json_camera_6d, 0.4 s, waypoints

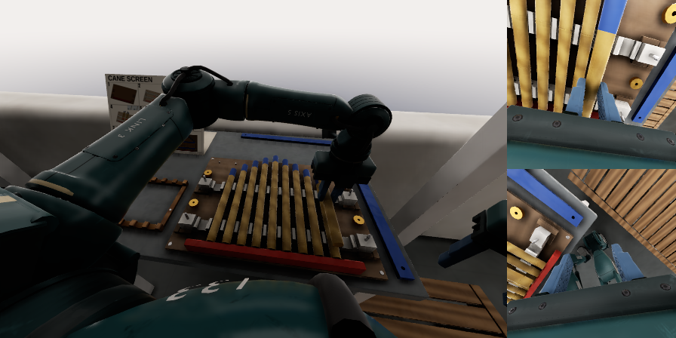R 335 161 251, -1 74 67, 69 49 -53, 61. L 186 68 425, -1 75 66, 99 9 -8, 20. Base. Head 22 42. Camera 425, 0 -74 -67
{"right": {"position": [0.335, 0.161, 0.251], "rotation": [0.723, -0.459, 0.516, 0.690, 0.491, -0.532], "gripper": 0.061}, "left": {"position": [0.186, 0.068, 0.425], "rotation": [0.122, -0.653, 0.748, 0.992, 0.091, -0.083], "gripper": 0.020}, "base": [0.000, 0.000, 0.000], "head": [0.382, 0.732]}

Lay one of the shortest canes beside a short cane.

{"right": {"position": [0.335, 0.161, 0.250], "rotation": [0.723, -0.458, 0.516, 0.690, 0.491, -0.531], "gripper": 0.061}, "left": {"position": [0.235, 0.093, 0.442], "rotation": [0.131, -0.659, 0.740, 0.991, 0.091, -0.095], "gripper": 0.000}, "base": [0.000, 0.000, 0.000], "head": [0.381, 0.732]}
